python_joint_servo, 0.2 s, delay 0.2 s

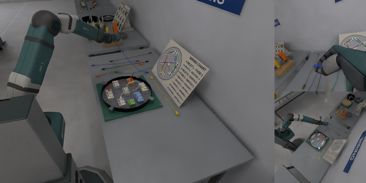R joints 38 37 87 -6 66, 679 -437 287, 81 7 -58, 9 -100 1, 2, tips 13 35 125, 16 59 125, 7 45 64. Torso joints 625. Base. Camera -468 -317 766, 74 -19 -65, -25 -97 0
arm.servo_j([0.664, 0.639, 1.510, -0.100, 1.156])
arm.gripper.move(0.002)
arm.move_thumb(0.013, 0.035, 0.125)
arm.move_index(0.016, 0.059, 0.125)
arm.move_middle(0.007, 0.045, 0.064)
torso.move(0.625)
base.move(0.000, 0.000, 0.000)

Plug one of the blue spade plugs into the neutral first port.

arm.servo_j([0.758, 0.546, 1.362, 0.178, 1.116])
arm.gripper.move(0.000)
arm.move_thumb(0.014, 0.043, 0.122)
arm.move_index(0.017, 0.052, 0.123)
